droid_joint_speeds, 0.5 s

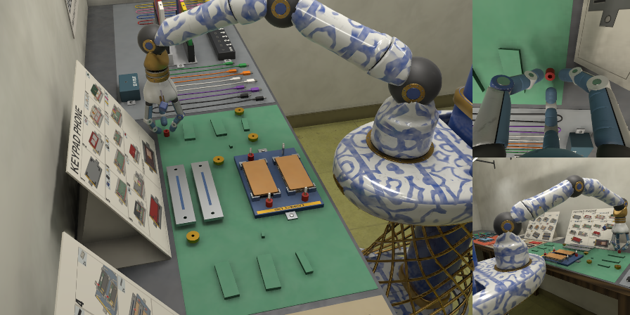R joints 33 59 13 56 -12 67 9, 606 -278 34, -1 0 -100, 86 -50 -1, 26, tips 0 -21 147, 18 10 147, -18 10 147. Torso joints 504. Base. Camera 662 822 768, -18 -77 -62, -97 23 -1

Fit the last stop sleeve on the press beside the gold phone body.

[0.00, 0.04, -0.01, 0.01, 0.00, -0.05, 0.00, 0.82, 0.000, 0.000, 0.000, 0.000, 0.000, 0.000, 0.000, 0.000, 0.000, 0.000, 0.000, 0.000, 0.000]
